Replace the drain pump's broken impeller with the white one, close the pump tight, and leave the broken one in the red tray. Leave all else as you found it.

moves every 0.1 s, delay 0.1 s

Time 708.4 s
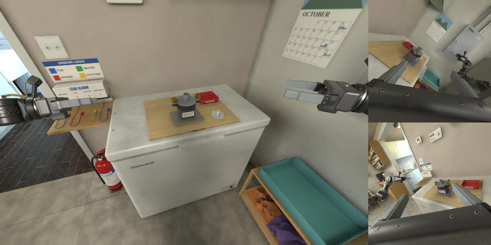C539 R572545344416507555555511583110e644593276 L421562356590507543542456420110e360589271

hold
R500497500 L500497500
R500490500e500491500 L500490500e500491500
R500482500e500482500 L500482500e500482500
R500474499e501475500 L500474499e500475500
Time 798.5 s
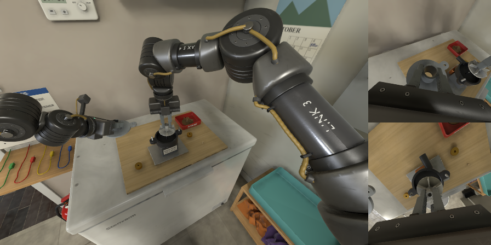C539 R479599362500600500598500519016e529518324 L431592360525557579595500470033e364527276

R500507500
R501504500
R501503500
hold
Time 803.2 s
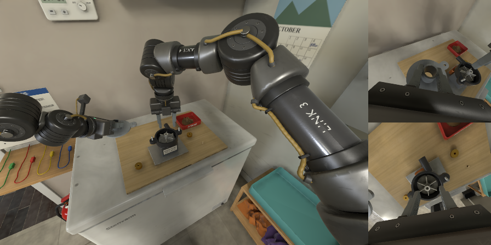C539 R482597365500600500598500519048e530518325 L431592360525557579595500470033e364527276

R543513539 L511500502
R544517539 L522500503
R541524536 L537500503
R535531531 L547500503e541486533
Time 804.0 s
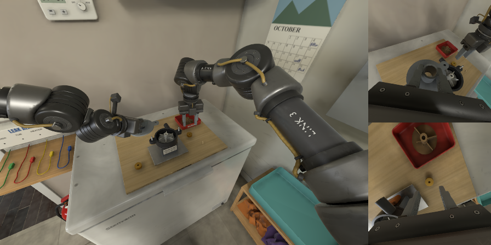C539 R506617387500600500598500519048e539531333 L457592363525557578595500470033e384520292

R499515499e501513504 L552501503e556493523
R500509499e501511503 L546503503e550497518
R500505500e501509502 L532509502e534504514
R500503500e501506501 L516514501e517509510
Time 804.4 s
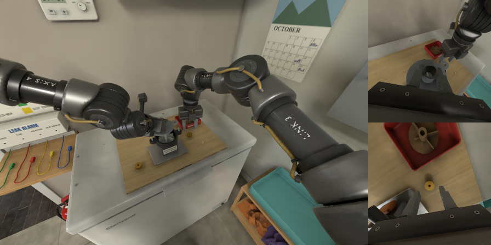C539 R506623387500600500598500519048e540537335 L477593365524557579595500470033e406517302

L504511500
hold
hold
hold
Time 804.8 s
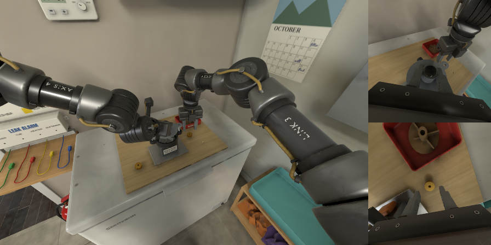C539 R506624387500600500598500519048e540539335 L480597365525557579595500470033e411520304

hold
hold
R500508500 L499505500
R500515500 L499511500
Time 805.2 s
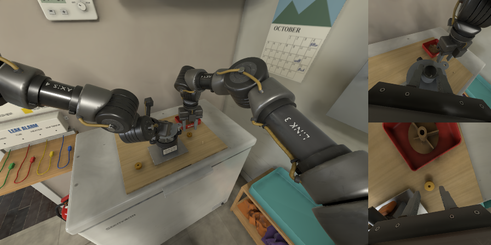C539 R506624387500600500598500519048e540539335 L479597365525557579595500470033e410520304

R501521500 L499515500
R500521501 L500514501
R500519500 L500514500
R500514500 L500512499
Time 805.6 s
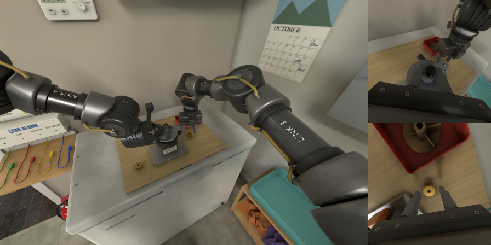C539 R506633387500600500598500519048e540545336 L479603365525557578595500470033e410525306

L500507499
R500502500
hold
R500500500500500500460
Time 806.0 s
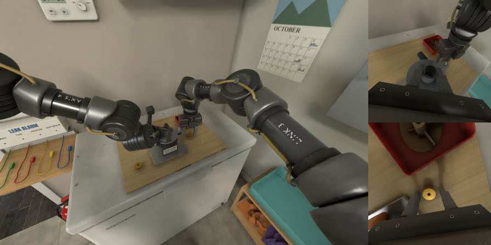C539 R506635387500600500598500519048e540546337 L479605365525557579595500470033e410527307

R500500500500500500460
R500500500500500500460
R500500500500500500471
hold
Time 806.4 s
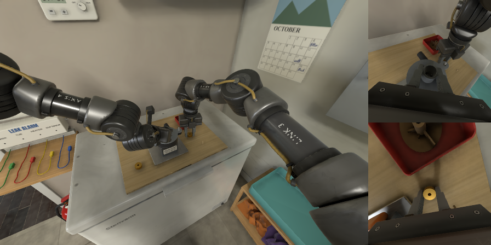C539 R506635387500600500598500519029e540546337 L479605365525557579595500470033e410527307

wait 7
R500488500 L499502500500500500524
R500475500
R500458501
R500448499
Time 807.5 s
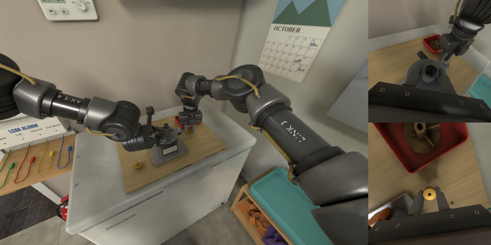C539 R506626387500600500598500519029e540541336 L479606365525557579595500470056e410527307

R499441499
R498442495500498500500 L500497498
R489450485500492500500 L499492493
R480462473499485500500 L496485487
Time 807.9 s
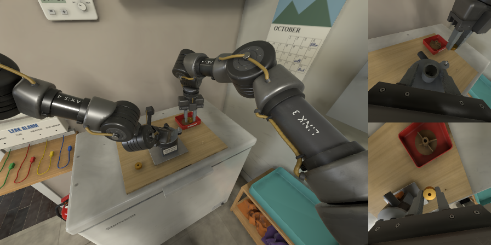C539 R506606386500600501598500521029e539530333 L479605364525557579595500470057e410527307

R472479463499480499500 L490477478e496472487
R470492460500478499500 L482474472499498500500e494466483
R476504469500483500500 L468481475498495501500e487471482
R486509482500490501500 L455491482497491501500e480480483
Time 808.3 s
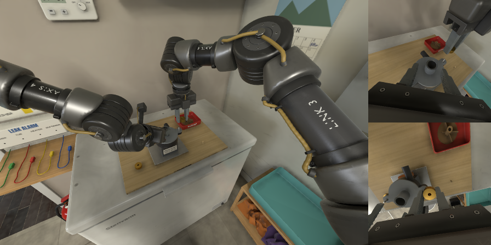C539 R495599372501600501589499546029e539519329 L474596356524557579596500472057e408518303

R495510493499496501500 L447499488497489501500e475488484
L445502490497489500500e475491483
L447503490498489500500e474493484
L453501490499490501500
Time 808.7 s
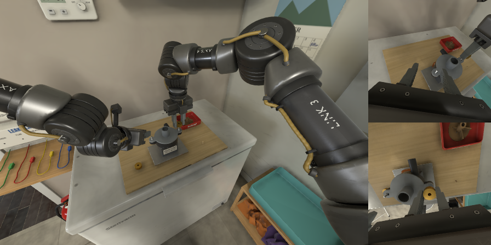C539 R493602369500600500586500551029e540519329 L453596350512560579599499485057e399512295

L464501492499492501500
R500500500 L475501495499495501500
L488501498499497500500
L495500499
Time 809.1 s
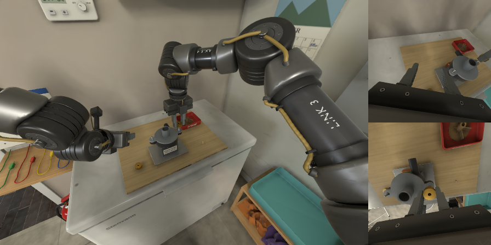C539 R493602369500600500586500551029e540520329 L440596347504561579600500494057e391511291

hold
hold
hold
R500505500
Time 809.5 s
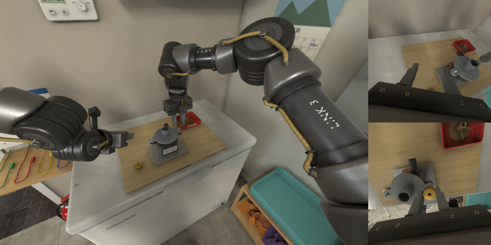C539 R493602369500600500586500551029e540520329 L440596347504561579600500495057e390511290

R500510500
R501513500
R501511500500503500500
R500507500500522500500
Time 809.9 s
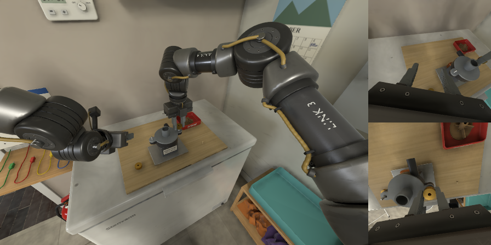C539 R493606369500600500586500551029e540521330 L440596347504561579600500495057e390511290

R500502499500543500500e500505502
R500501499500556500500e500503501
R500501499500559500500e499501501
R500501499500559500500e499499500
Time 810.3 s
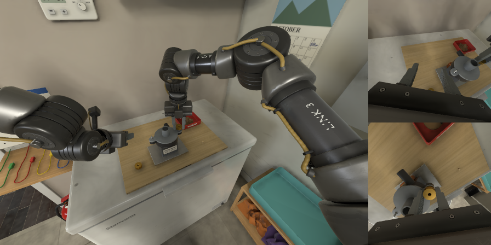C539 R493606369500600500599500486029e541523331 L440596347504561579600500495057e390510290

R500501499500559500500
R500501500500559499500e498502500
R500501500500558500500e499498499
R500501500500558500500e498498499
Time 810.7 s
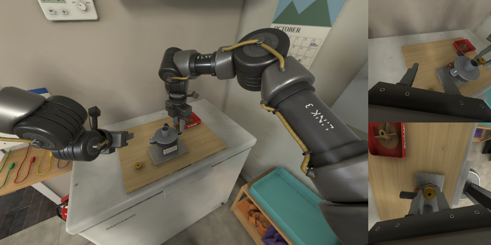C539 R493606369500600500566500425029e540524331 L440596347504561579600500495057e390511290

R500501500500559500500e499501500
R500501500500560500500e500502501
R500501500500560500500e499500500
R500501500500559500500e499500500
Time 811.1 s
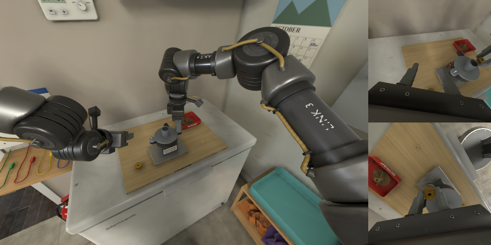C539 R493606369500600500491500400029e540524331 L440596347504561579600500495057e390511290

R500501500500559500500e500501500
R500501500500559500500e500502501
R500501500500559500500e501502501
R500501500500558500500
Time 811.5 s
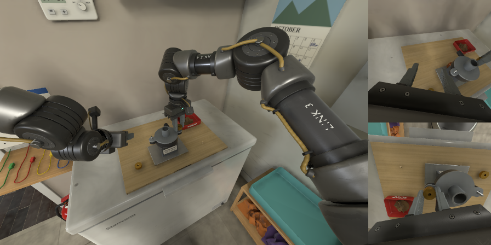C539 R493606369500600500422500437029e540524331 L440596347504561579600500495057e390511290

R500501500500556500500e500505502
R500501500500537500500
R500501500500516500500
hold
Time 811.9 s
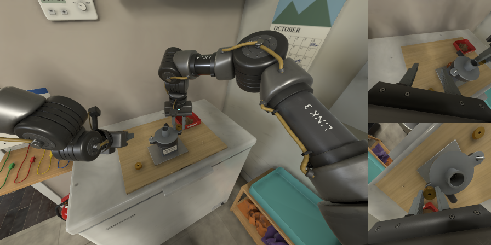C539 R493606369500600500400500494029e540525331 L440596347504561579600500495057e390511290

hold
hold
R500501500500499500512
hold
hold
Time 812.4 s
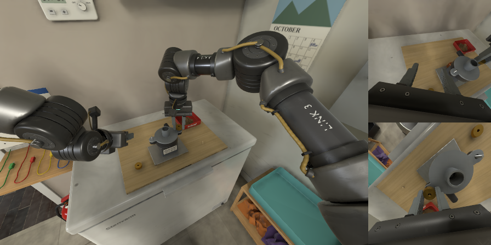C539 R493606369500600500400500495033e540525332 L440596347504561579600500495057e390511290

hold
R500499500500487500500
R500499500500464500500e499491496
R500499500500445500500
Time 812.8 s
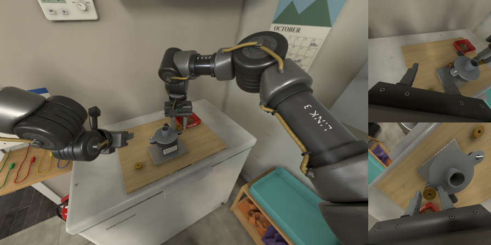C539 R493607369500600500401500490041e540525331 L440596347504561579600500495057e390511290

R500499499500438500500
R500500499500437500500e496485492
R500500500500436500500e497489494
R501499500500437500500
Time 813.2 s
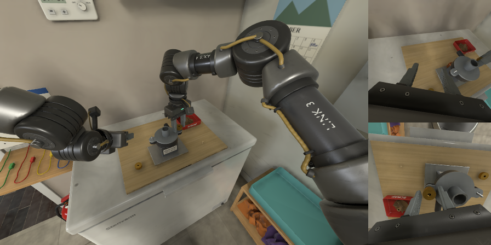C539 R493607369500600500438500421041e539520329 L440596347504561579600500495057e390511290

R500499500500436500500e500498499
R500499500500437500500e500500500
R500500500500437500500e501502501
R501500500500437500500e500501501
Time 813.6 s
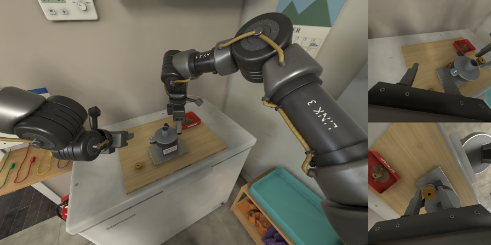C539 R493606369500600500521500402041e539518328 L440596347504561579600500495057e390511290

R500500500500436500500e500500500
R500500500500437500500e500500500
R500500500500437500500e500500500
R500500500500436500500e500499500
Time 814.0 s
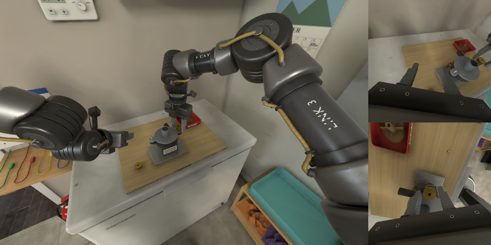C539 R493606369500600500588500453041e539518328 L440596347504561579600500495057e390511290

R500500500500436500500e500499500
R500500499500437500500e500500500
R500500499500436500500e501501500
R500499500500436500500e500499499
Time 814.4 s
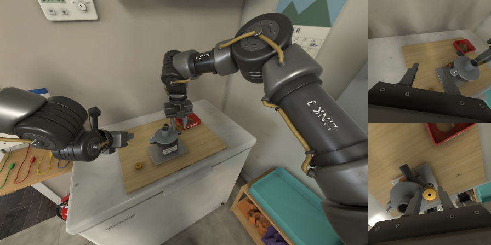C539 R493607369500600500593500537041e539518328 L440596347504561579600500495057e390511290

R500499500500435500500e500498499
R500500500500436500500e500499500
R500500500500436500500e501501501
R500500500500437500500e501502501
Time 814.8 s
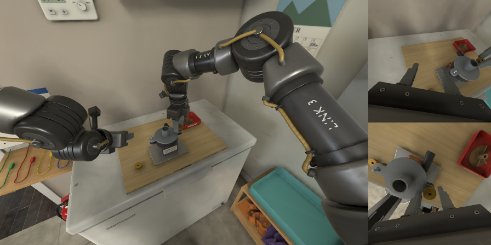C539 R493606369500600500531500595041e539518328 L440596347504561579600500495057e390511290

R500500500500436500500e501500500
R500500500500436500500e500498499
R500500500500436500500
R500500499500449500460
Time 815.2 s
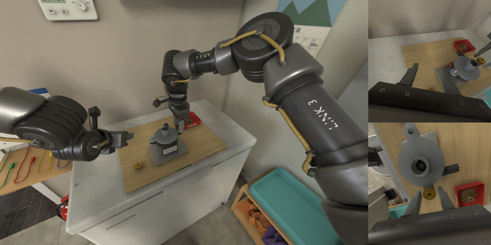C539 R493607369500600500447500585041e539518328 L440596347504561579600500495057e390511290

R500499500500472500500
hold
hold
R500500500
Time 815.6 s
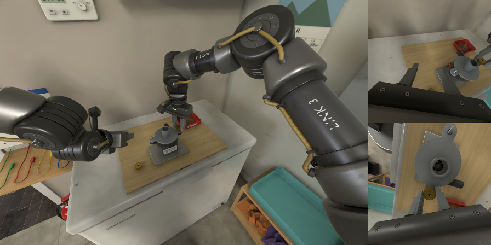C539 R493607369500600500415500552029e538516327 L440596347504561579600500495057e390511291

R500500500500500500500
R500500500500513500500
R500500500500536500500
R500500500500555500500
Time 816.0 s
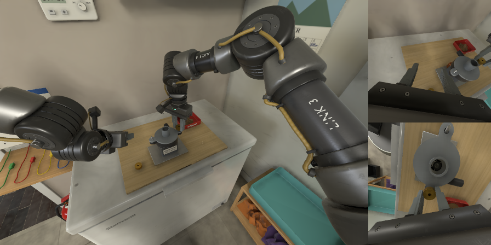C539 R493607369500600500421500562029e538516327 L440596347504561579600500495057e390511290

R500500500500563500500
R500500500500563500500
R500500500500563500500
R501500500500563500500
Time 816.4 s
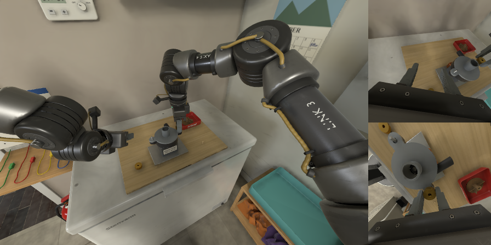C539 R493607369500600500505500600029e540522330 L440596347504561579600500495057e390511290

R501500500500564500500e502507503
R501500500500564500500e501501500
R500500500500563500500e499497498
R500500499500563500500e499498499
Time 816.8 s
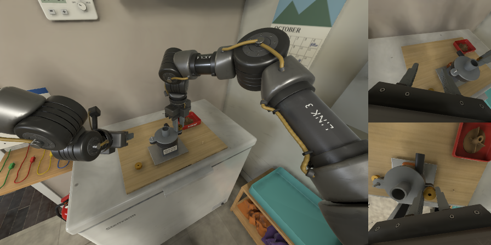C539 R493606369500600500573500569029e540524331 L440596347504561579600500495057e390511290

R500500499500564500500e500501501
R500500499500564500500e501501501
R500500499500564500500e499500500
R500500499500564500500e500499499
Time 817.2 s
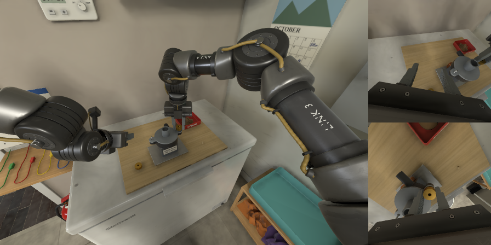C539 R493607369500600500599500488029e540524331 L440596347504561579600500495057e390511290

R500500499500563500500e500501500
R500500499500563500500e500500500
R500500499500564500500e500499500
R500500499500565500500e500499500
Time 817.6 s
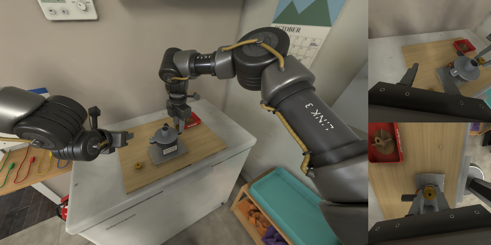C539 R493606369500600500555500417029e540524331 L440596347504561579600500495057e390510290

R500500500500564500500e500502501
R500500500500564500500e500500500
R500500500500564500500e499499500
R500500500500565500500e499499500
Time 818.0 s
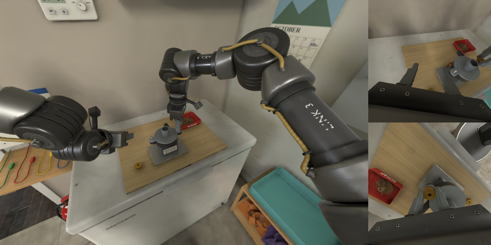C539 R493607369500600500472500404029e540524331 L440596347504561579600500495057e390511290

R500500500500564500500e500502501
R500500500500564500500e500502501
R500500500500564500500
R500500500500550500500
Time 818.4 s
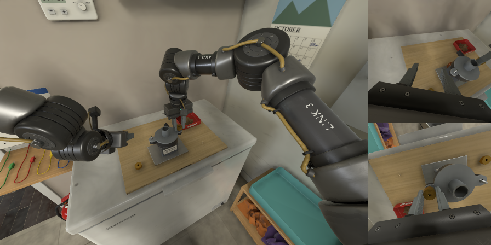C539 R493607369500600500408500460029e541524331 L440596347504561579600500495057e390511290

R500500500500528500500
hold
hold
hold
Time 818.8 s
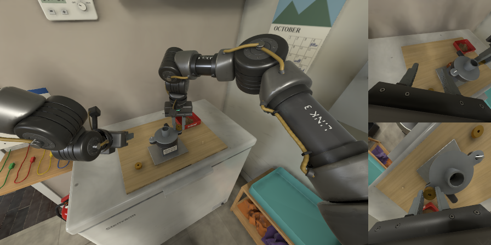C539 R493607369500600500400500495029e541526332 L440596347504561579600500495057e390511290

R500500500500500500512
hold
hold
hold
hold
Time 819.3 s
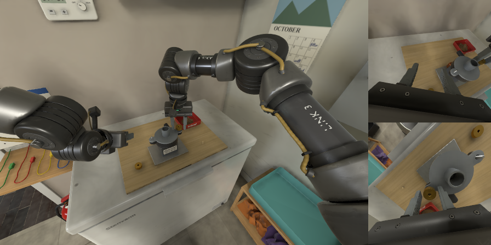C539 R493607369500600500400500495041e541526332 L440596347504561579600500495057e390511290

hold
R500500500500487500500e498493497
R500500500500464500500
R500499500500445500500
R500499500500438500500
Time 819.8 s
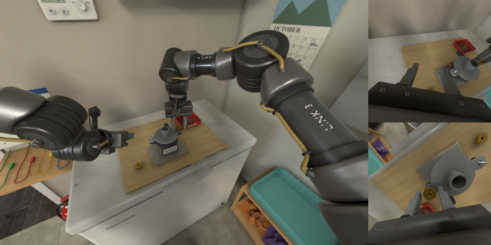C539 R493607369500600500403500475041e541524331 L440596347504561579600500495057e390511290

R500500500500436500500
R500500500500436500500
R500500500500436500500
R500500499500437500500e498494497
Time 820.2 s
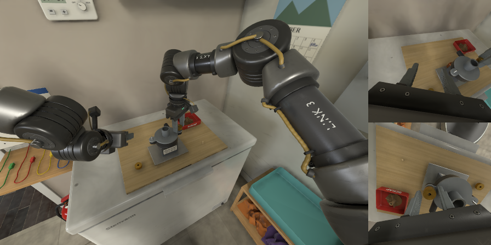C539 R493607369500600500457500410041e539520329 L440596347504561579600500495057e390511290

R500499499500436500500e500498499
R501500500500436500500e501501501
R501500501500436500500
R500500500500436500500e500499499
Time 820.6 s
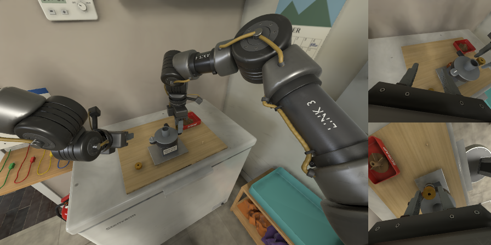C539 R493607369500600500541500409041e539519328 L440596347504561579600500495057e390511290

R500499500500437500500e501501500
R500500500500436500500e502502501
R500500500500436500500e501501501
R500500500500436500500e501500500
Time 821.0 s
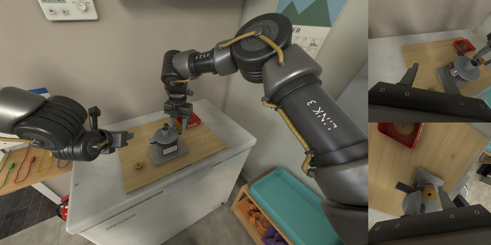C539 R493607369500600500596500473041e539518328 L440596347504561579600500495057e390511290

R500500500500436500500e501500500
R500500500500436500500e501499499
R500500499500436500500e501500500
R500499500500437500500e501499500
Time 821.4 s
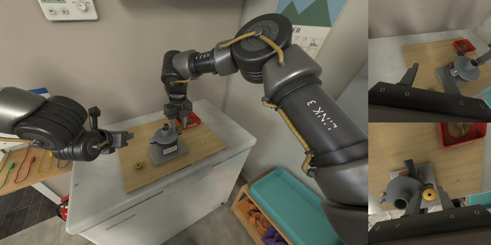C539 R493607369500600500582500557041e539518328 L440596347504561579600500495057e390511290

R500499500500436500500e501500500
R500500500500436500500e500500500
R500500499500436500500e500498499
R500500500500436500500e500499500
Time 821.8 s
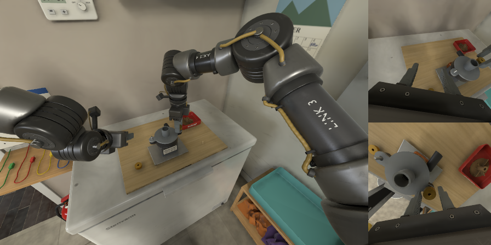C539 R493607369500600500510500599041e539518328 L440596347504561579600500495057e390511290

R500500500500437500500e500501501
R500500500500436500500
R500500500500448500460
R500500500500472500500
